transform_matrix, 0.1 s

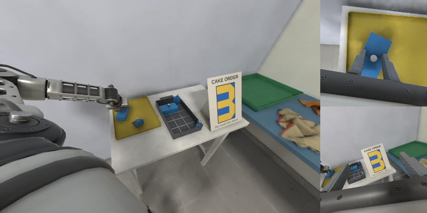R 329 -321 432, 80 60 -7, 60 -80 2, 110. L 384 522 65, 38 38 -85, 71 -71 0, 36. Head 34 42. Camera 109 47 523, 62 42 -67, 56 -83 0
right matrix: 0.044 0.603 0.796 0.329 0.058 -0.797 0.601 -0.321 0.997 0.020 -0.070 0.432; gripper: 0.110
left matrix: 0.598 0.708 0.376 0.384 0.599 -0.707 0.376 0.522 0.532 0.000 -0.847 0.065; gripper: 0.036
head: 0.593 0.734

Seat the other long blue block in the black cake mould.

left matrix: 0.599 0.707 0.376 0.384 0.599 -0.707 0.376 0.522 0.532 0.000 -0.847 0.065; gripper: 0.000
head: 0.590 0.734
